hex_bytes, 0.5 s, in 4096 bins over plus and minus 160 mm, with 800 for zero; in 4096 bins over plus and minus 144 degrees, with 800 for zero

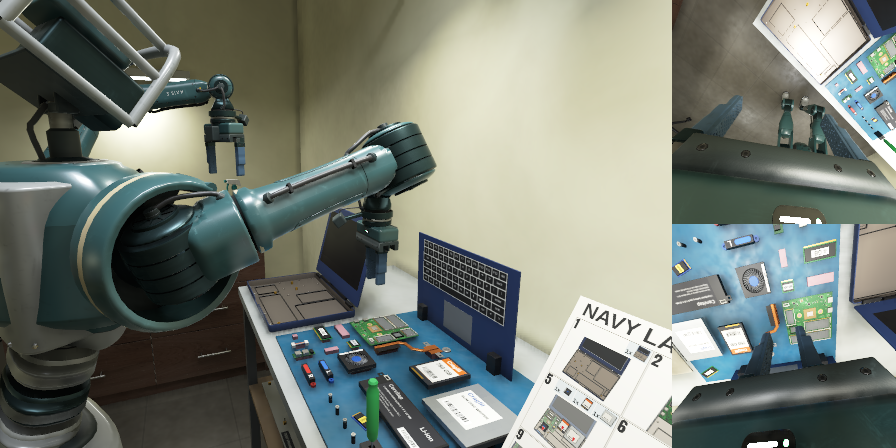R 88 306 843, 0 100 0, -39 0 92, 33. L -293 84 1058, 0 100 0, 78 0 -62, 110. Base. Camera 490, 0 21 98, 100 1 0

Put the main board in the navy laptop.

72584CD627FC7FE81FB44800800800800800800000800800800
